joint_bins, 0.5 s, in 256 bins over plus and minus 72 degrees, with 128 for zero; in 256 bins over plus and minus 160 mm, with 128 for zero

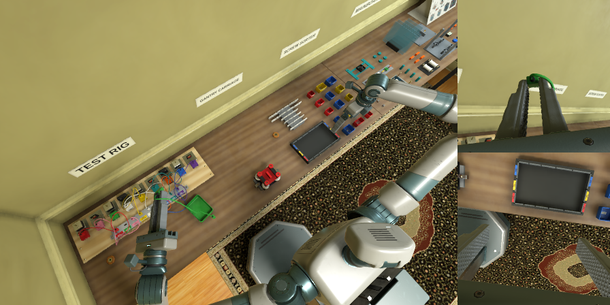R joints -5 124 15 113 124 -84 27, 438 -459 403, 0 0 -100, 0 -100 0, 128. L joints 46 68 12 118 94 -65 42, 560 405 615, 84 -54 -10, -39 -72 57, 16. Torso joints 696. Base. Camera 294 326 1353, 32 -23 -92, -58 -81 0

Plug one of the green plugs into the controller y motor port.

128 128 128 128 128 128 128 255 102 127 159 96 152 96 123 1 128 128 128 128
